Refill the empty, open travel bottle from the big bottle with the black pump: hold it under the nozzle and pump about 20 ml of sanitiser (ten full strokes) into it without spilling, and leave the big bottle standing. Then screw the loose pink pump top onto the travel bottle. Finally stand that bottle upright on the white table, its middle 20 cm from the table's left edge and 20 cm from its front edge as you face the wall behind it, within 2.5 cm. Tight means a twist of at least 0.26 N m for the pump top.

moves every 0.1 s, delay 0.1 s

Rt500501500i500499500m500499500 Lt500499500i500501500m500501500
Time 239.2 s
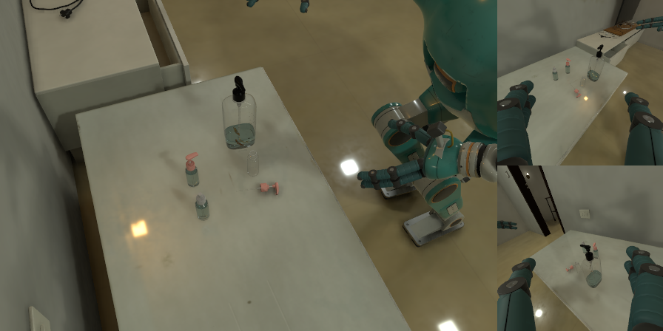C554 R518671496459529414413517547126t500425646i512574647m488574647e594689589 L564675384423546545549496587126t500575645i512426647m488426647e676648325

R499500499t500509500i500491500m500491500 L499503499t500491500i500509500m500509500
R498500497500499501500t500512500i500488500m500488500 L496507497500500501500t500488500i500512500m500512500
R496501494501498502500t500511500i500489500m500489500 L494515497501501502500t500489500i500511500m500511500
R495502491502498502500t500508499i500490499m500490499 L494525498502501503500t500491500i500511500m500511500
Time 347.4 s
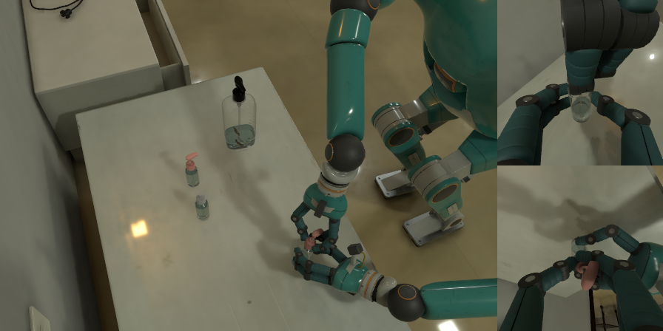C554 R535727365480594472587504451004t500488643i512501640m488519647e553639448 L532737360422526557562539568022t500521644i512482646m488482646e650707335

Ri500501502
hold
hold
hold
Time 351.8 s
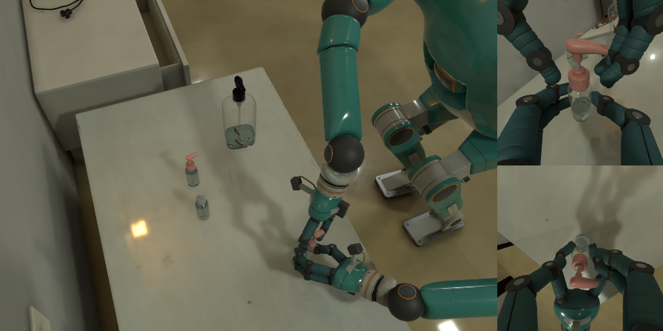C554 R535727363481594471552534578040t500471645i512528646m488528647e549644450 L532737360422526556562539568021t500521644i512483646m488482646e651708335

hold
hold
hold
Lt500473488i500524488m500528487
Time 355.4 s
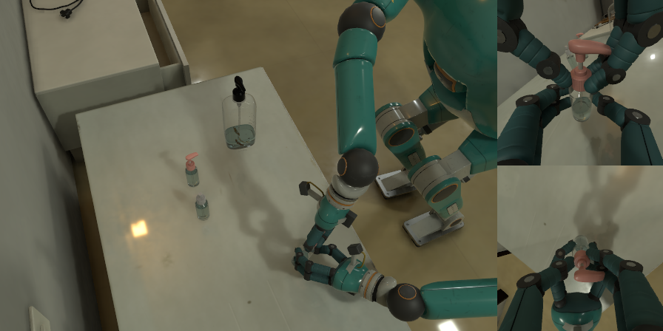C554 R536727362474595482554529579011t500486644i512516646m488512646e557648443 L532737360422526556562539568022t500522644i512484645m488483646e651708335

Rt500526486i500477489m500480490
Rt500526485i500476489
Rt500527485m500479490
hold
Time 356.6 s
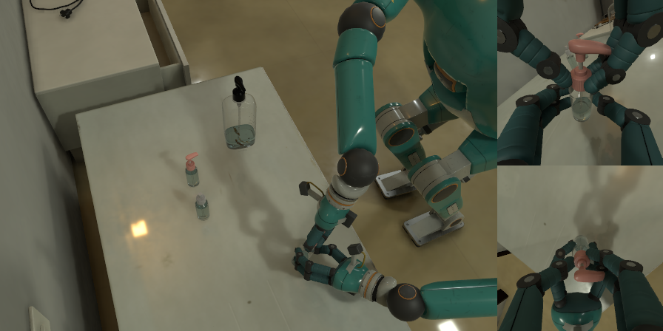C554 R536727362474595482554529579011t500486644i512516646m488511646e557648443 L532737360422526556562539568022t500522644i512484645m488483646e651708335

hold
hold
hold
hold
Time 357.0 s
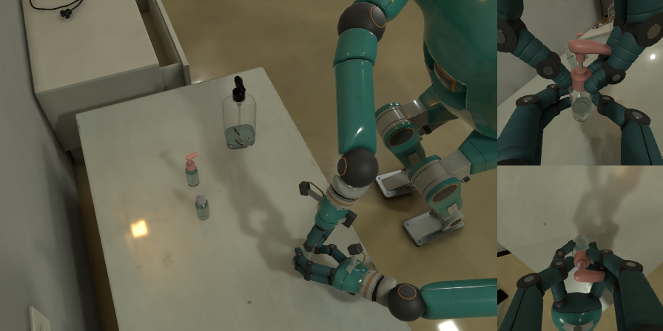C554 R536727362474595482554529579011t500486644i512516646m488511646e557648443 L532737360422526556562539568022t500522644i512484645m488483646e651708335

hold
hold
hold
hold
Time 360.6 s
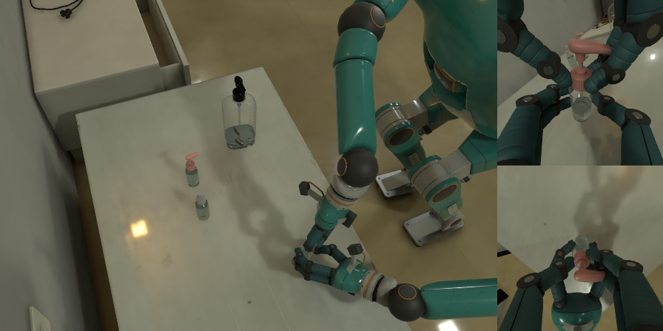C554 R536727362474595482554529579011t500486644i512516646m488511646e557648443 L532737360422526556562539568023t500523645i512483646m488482646e651708335

Rt500529483i500475489m500477489 L501502499506503503500t500503500i500497500m500497500
L501502498508504504500
L501502498509503505500
L501502498509503505500t500497501i500499501m500499501
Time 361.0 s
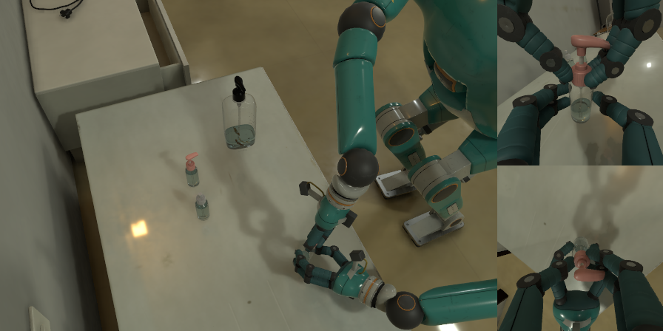C554 R536727362474595482554529579010t500486644i512516646m488511646e557647443 L532737360423518561563536569030t500526645i512479646m488479646e650713338

L501501499507503504500t500494499i500504499m500504499
L500501500504502502500t500484495i500513496m500512496
L500500500502501501500t500482493i500516495m500515495
L500500500t500490497i500510497m500509498
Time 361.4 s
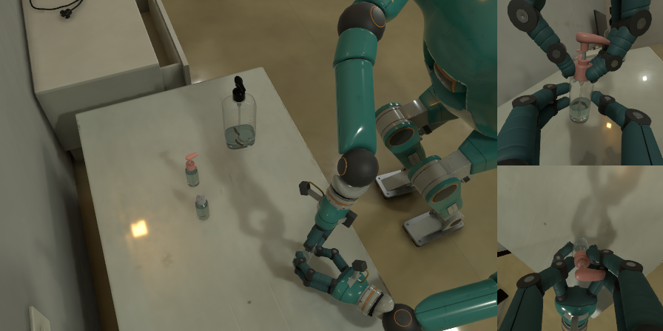C554 R536727362474595482554529579010t500486644i512516646m488511646e557647443 L533738359425507566564532570025t500522644i512480646m488480646e646717343

hold
Lt500492498i500508498
Lt500483494i500515496m500514496
Lt500473487i500523491m500522491
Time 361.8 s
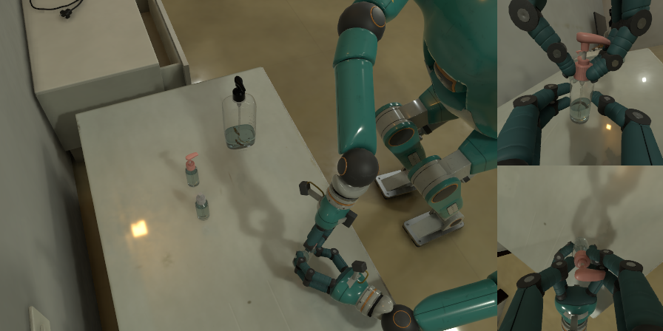C554 R536727362474595482554529579010t500486644i512516646m488511646e557647443 L533738359425506566564532570025t500523645i512480646m488480646e646717343

Lt500470485i500525489m500524490
Lt500469485i500526489m500525490
Lt500470485
hold
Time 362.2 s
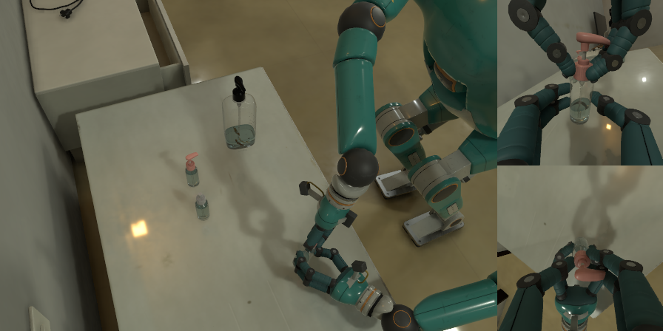C554 R536727362474595482554529579010t500486644i512516646m488511646e557647443 L533738359425507566564532570023t500521644i512481646m488481646e646717343

hold
hold
hold
hold
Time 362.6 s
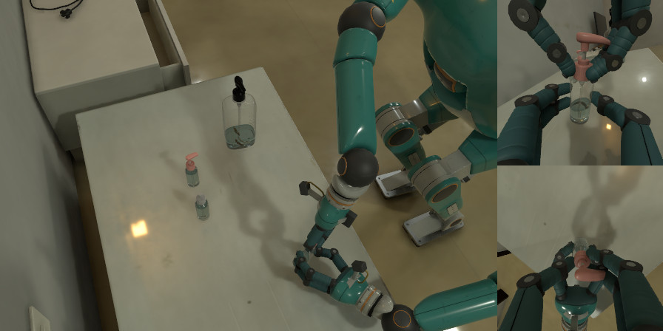C554 R536727362474595482554529579010t500486644i512516646m488511646e557647443 L533738359425507566564532570023t500521644i512481646m488481646e646717343

hold
hold
hold
hold
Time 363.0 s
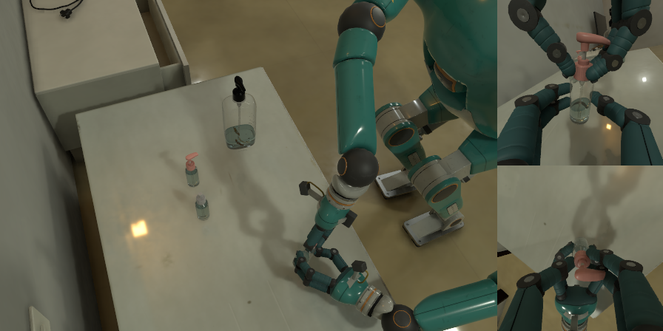C554 R536727362474595482554529579010t500486644i512516646m488511646e557647443 L533738359425507566564532570023t500521644i512481646m488481646e646717343

R500500500500501500500
R499500500499505500500
R499500500498509499500
R499500500497511498500
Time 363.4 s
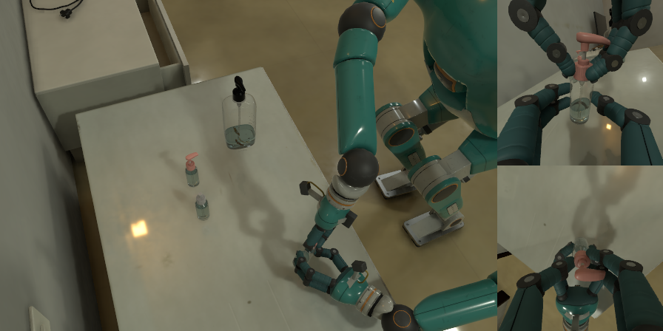C554 R536727362474595483556530577010t500486644i512516646m488511646e558648443 L533738359425507566564532570023t500521644i512481646m488481646e646717343

R499500500497512498500
R499500500497512498500
R500500500497511498500 Lt500472486i500527487m500526488
R500500500498507499500
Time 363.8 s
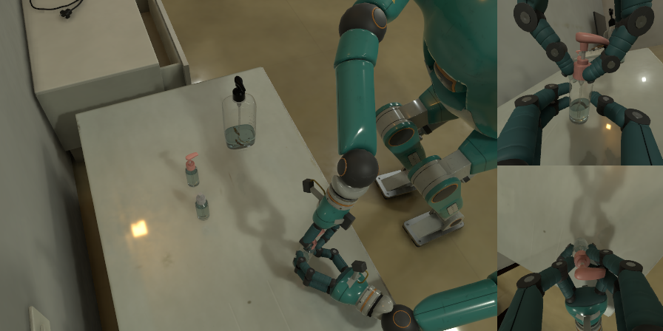C554 R536727362474595483569531565010t500486644i512516646m488511646e558648442 L533738359425507566564532570023t500520643i512480647m488480647e646717343

hold
hold
hold
hold
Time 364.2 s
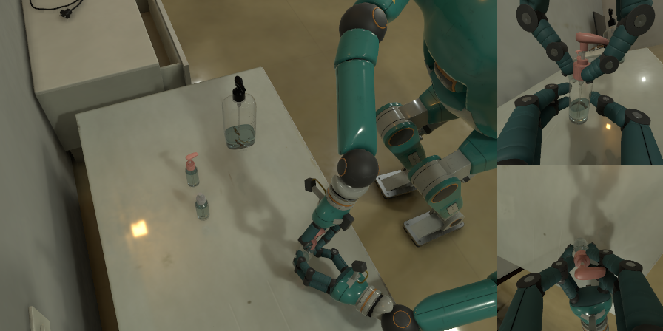C554 R536727362474595483573531560010t500486644i512516646m488511646e558648442 L533738359425507566564532570023t500520643i512480647m488480647e646717343

hold
Lt500473488i500528487m500527488
hold
Rt500528484i500474487
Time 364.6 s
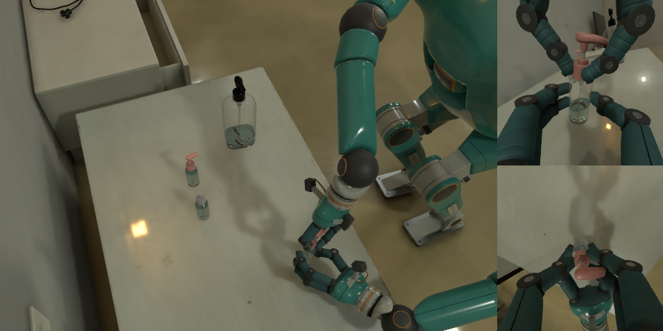C554 R536727362474595483573531561010t500486644i512516646m488511646e558648442 L533738359425507566564532570023t500520643i512480647m488480647e646717343

hold
hold
hold
R500500501499501500500
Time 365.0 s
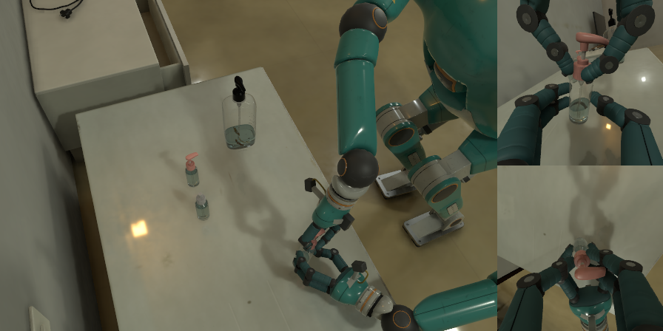C554 R536727362474595483573531561010t500486644i512516646m488510646e558648442 L533738359425507566564532570023t500520643i512481647m488480647e646717343

R499500501498505499500
R499500500497510498500
R500500500497512498500
R500500500497512498500
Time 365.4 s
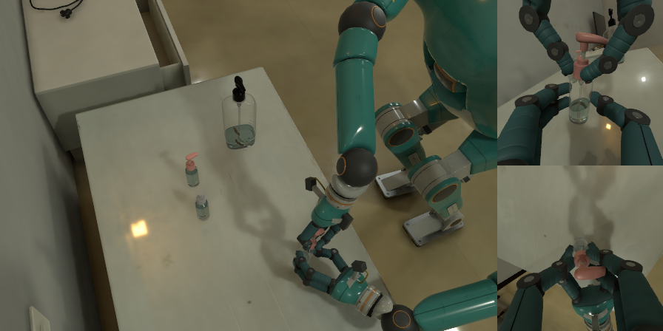C554 R536727362474595483579531553010t500486644i512516646m488510646e558647443 L533738359425507566564532569023t500520643i512481647m488480647e646717343

R500500500497512498500
R500500500497511498500
R500500500498507499500
Li500528486m500528487
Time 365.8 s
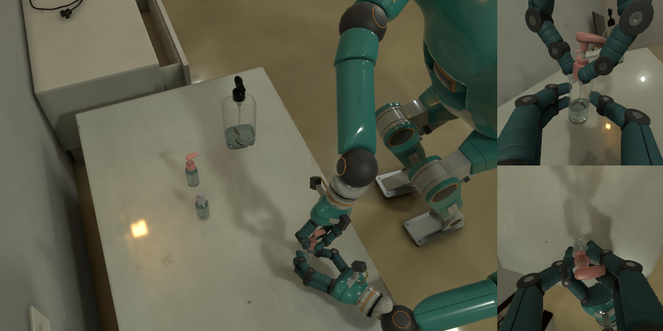C554 R536727362474595483586531541010t500486644i512516646m488511646e558647442 L533738359426507566565532569023t500520643i512481647m488480647e646717342

hold
hold
hold
hold
